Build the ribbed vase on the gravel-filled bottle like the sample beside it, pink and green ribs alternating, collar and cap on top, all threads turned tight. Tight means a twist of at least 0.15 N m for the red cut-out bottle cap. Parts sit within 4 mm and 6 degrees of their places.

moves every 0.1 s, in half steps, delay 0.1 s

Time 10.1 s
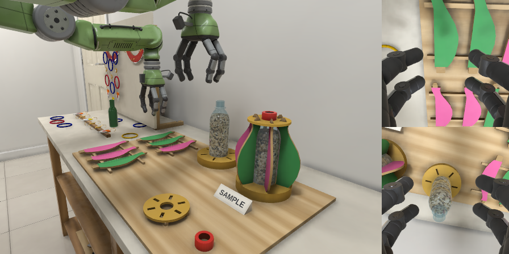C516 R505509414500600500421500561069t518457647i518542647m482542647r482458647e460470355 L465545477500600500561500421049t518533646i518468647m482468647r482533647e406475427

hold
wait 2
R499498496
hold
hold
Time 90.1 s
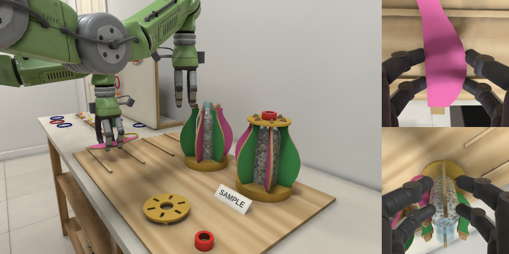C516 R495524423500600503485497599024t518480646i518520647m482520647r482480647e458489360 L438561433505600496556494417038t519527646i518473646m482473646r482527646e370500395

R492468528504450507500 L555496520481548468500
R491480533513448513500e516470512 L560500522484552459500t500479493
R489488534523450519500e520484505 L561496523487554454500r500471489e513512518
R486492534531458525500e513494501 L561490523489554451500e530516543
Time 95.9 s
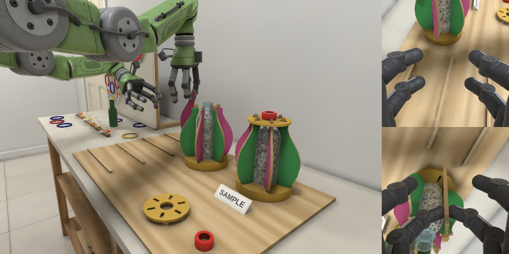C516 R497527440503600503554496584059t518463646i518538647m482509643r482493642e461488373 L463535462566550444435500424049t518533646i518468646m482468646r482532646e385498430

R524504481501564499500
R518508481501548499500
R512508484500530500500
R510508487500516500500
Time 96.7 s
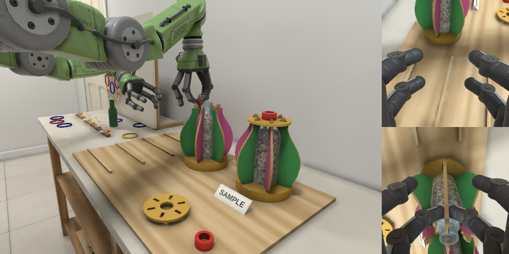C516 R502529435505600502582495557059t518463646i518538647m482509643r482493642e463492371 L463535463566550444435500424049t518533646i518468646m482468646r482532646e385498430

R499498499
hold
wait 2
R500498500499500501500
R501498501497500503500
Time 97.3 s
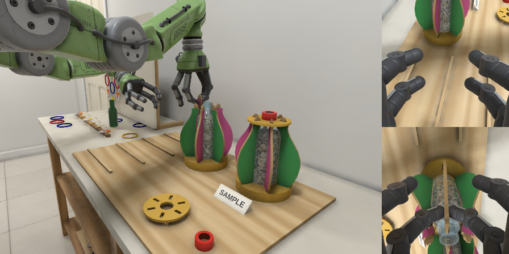C516 R502529436504600501582496557059t518463646i518538647m482509643r482493642e463492371 L463535462566550444435500424049t518533646i518468646m482468646r482532646e385498430

R501500501
R500504500500500503500
R499506499
R500510497
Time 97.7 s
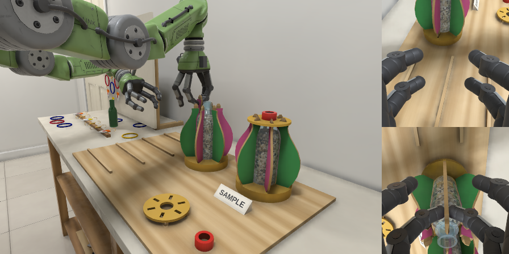C516 R503530436502600500582498557059t518463646i518538647m482509643r482493642e464491372 L463535463566550444435500424049t518533646i518468646m482468646r482532646e385498430

R500514497
R500518497
R500516497
R499512496
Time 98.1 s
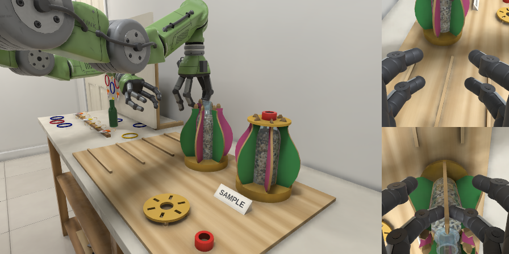C516 R503534436502600500582498557059t518463646i518538647m482509643r482493642e464493372 L463535463566550444435500424049t518533646i518468646m482468646r482532646e385498430

R500506497
R499502499
hold
hold
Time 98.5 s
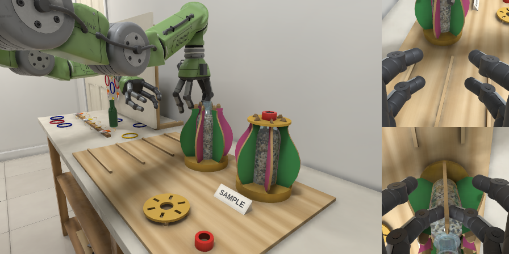C516 R503535436503600500582498557059t518463646i518538647m482509643r482493642e464494372 L463535463566550444435500424049t518533646i518468646m482468646r482532646e385498430

hold
hold
hold
hold
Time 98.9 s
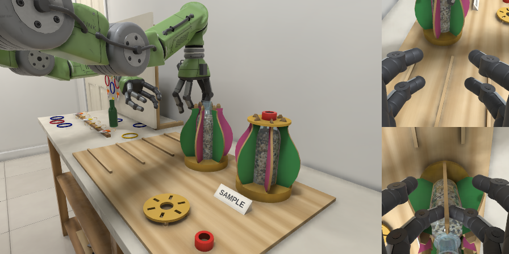C516 R503535436503600500582498557059t518463646i518538647m482509643r482493642e464494372 L463535463566550444435500424049t518533646i518468646m482468646r482532646e385498430

hold
hold
hold
hold
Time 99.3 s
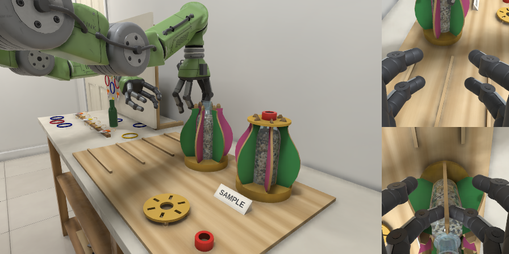C516 R503535436502600500582498557059t518463646i518538647m482509643r482493642e464494372 L463535463566550444435500424049t518533646i518468646m482468646r482532646e385498430

hold
Rm500490495r500509495
Rm500498499r500502499
Rt500499500i500501500m500501500r500499500
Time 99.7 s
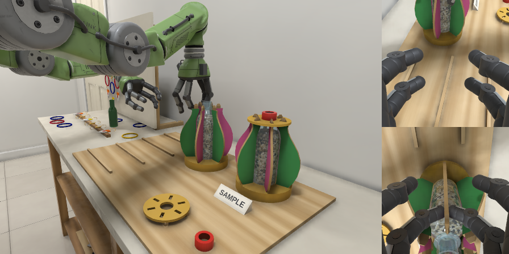C516 R503535436502600500582498557059t518463646i518538647m482509643r482492642e464494372 L463535463566550444435500424049t518533646i518468646m482468646r482532646e385498430

Rt500498500i500502500m500501500r500499500
Rt500497500i500503500m500502500r500498500
Rt500497500i500504500m500502500r500498500
Rt500493500i500507500m500511501r500488502
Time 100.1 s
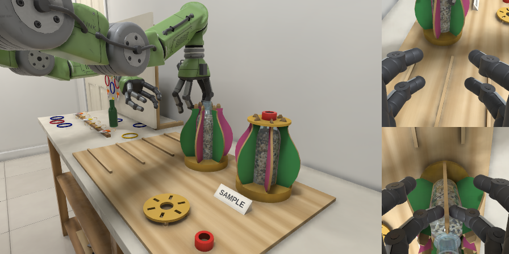C516 R503535436503600500582498557064t518460646i518540647m482512643r482490642e464494372 L463535463566550444435500424049t518533646i518468646m482468646r482532646e385498430

Rt500489500i500511500m500524503r500475503
Rt500485500i500515500m500535503r500464504
Rt500483500i500518499m500534502r500465502
Rt500485500i500515500m500526501r500473501
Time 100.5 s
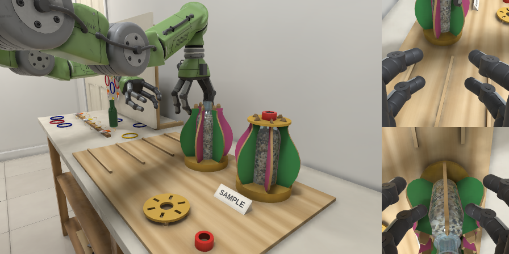C516 R503535436502600500582498557095t518444647i518555647m482543647r482458647e464494372 L463535463566550444435500424049t518533646i518468646m482468646r482532646e385498430

Rt500493500i500508500
Rt500499500i500501500
Rt500504500i500497500
Rt500504500i500495500
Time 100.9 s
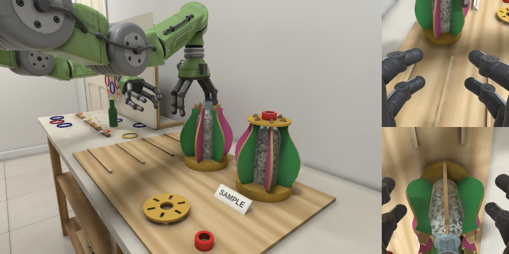C516 R503535436502600500582498557107t518438647i518562647m482557647r482443647e464494372 L463535463566550444435500424049t518533646i518468646m482468646r482532646e385498430

Rt500504500r500499500
R500496497t500502500
R499488499
R497474500
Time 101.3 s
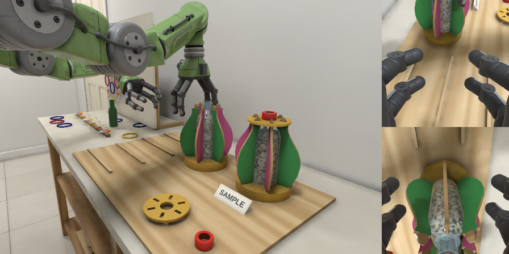C516 R503534436502600500582498557101t518442647i518559647m482557647r482442647e464494372 L463535463566550444435500424049t518533646i518468646m482468646r482532646e385498430

R496456501
R496444501
R494438503
R497442503e504448510 Le503502503
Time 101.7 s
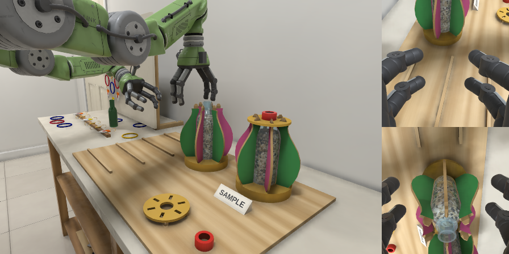C516 R502524437503600501582498557100t518442647i518559647m482557647r482442647e464487374 L463535463566550444435500424049t518533646i518468646m482468646r482532646e385498430

R499456501e502454507 Le503504503
R497472500e502472507
Re501488504 Le501502501
hold
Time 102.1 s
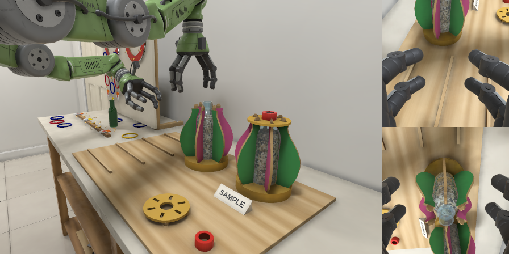C516 R501517438503600501582498557100t518442647i518559647m482557647r482442647e464480374 L463535463566550444435500424049t518533646i518468646m482468646r482532646e385499430

hold
hold
B498500500
B489503500
B474508500
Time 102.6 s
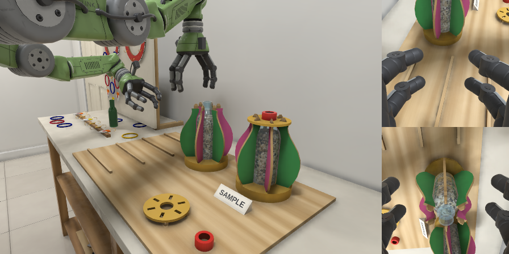C516 R501518438502600500582498557100t518442647i518559647m482557647r482442647e463480373 L463536462566550444435500424049t518533646i518468646m482468646r482532646e383499429

B461512500
B456513500
B461511500
B474508500
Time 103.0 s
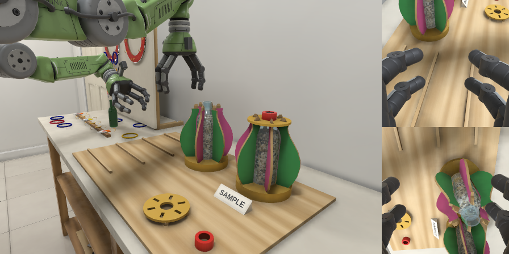C516 R486517429503600501582497557100t518442647i518559647m482557647r482442647e448480364 L448535453566550444435500424049t518533646i518468646m482468646r482532646e368499420

hold
hold
hold
hold
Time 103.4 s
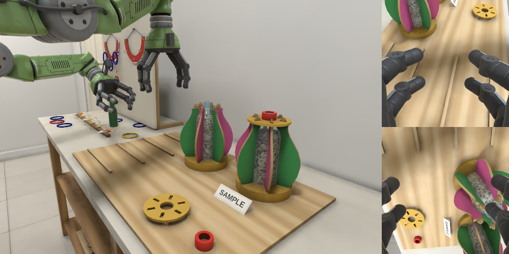C516 R483518427503600500582498557100t518442647i518559647m482557647r482442647e446480363 L445536452566550444435500424049t518533646i518468646m482468646r482532646e367499419

hold
hold
hold
hold
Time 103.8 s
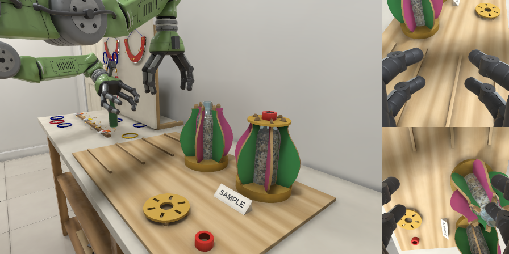C516 R483517427503600501582497557100t518442647i518559647m482557647r482442647e446480363 L445535451566550444435500424049t518533646i518468646m482468646r482532646e366499419

hold
hold
R501504487
R498508470500502500500
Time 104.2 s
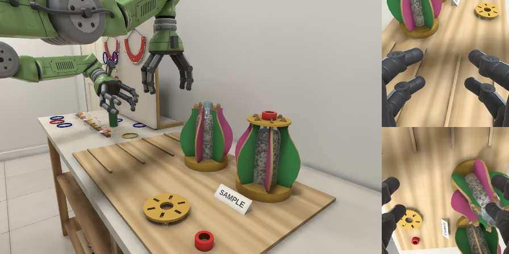C516 R484518427502600500582498557100t518442647i518559647m482557647r482442647e446481362 L445536452566550443435500424049t518533646i518468646m482468646r482532646e366499419

R498518451500506500500e492514465 Le501502501
R500528436501508501500
R504540421500508503500
R509548408499510501500
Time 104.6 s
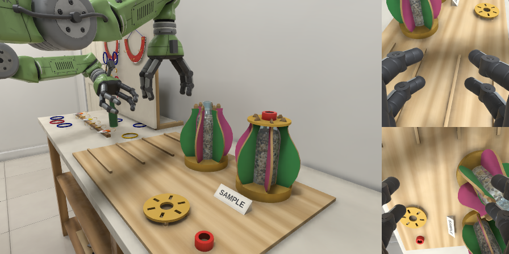C516 R484523416502600501585498553100t518442647i518559647m482557647r482442647e443487352 L445535451566550444435500424049t518533646i518468646m482468646r482532646e366500419

R507550401499510501500
R504550401499510501500
R504550404497510503500
R506550408497510503500
